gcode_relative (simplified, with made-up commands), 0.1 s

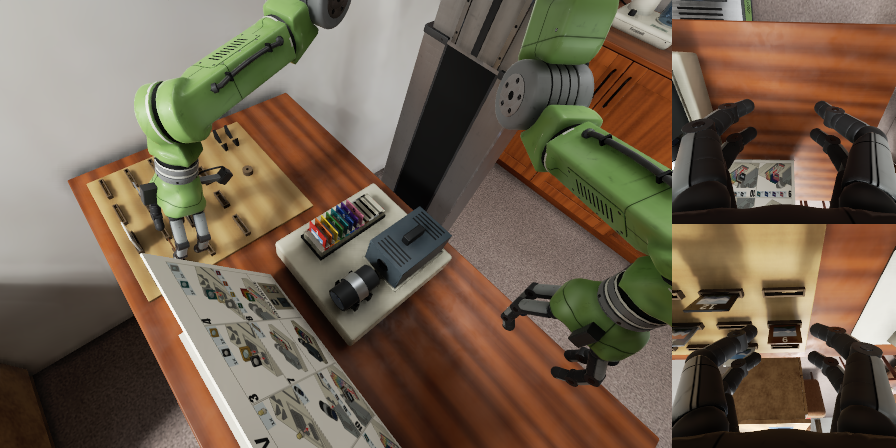R 598 -69 81, 30 0 -95, -1 100 0, 58, tips 19 -37 147, 18 37 147, -18 37 146, -18 -37 146. L 259 444 150, 0 0 -100, 0 100 0, 67, tips 18 41 146, 18 -41 146, -18 -41 146, -18 41 146. Base. Camera 600 329 623, -39 -39 -83, -78 62 8

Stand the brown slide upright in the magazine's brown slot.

T1 G91 G1 X-0.3 Y0.0 Z-4.0 A0.0 B0.0 C0.0 S58.5
T2 G91 G1 X0.0 Y0.0 Z0.0 A0.0 B0.0 C0.0 S67.0
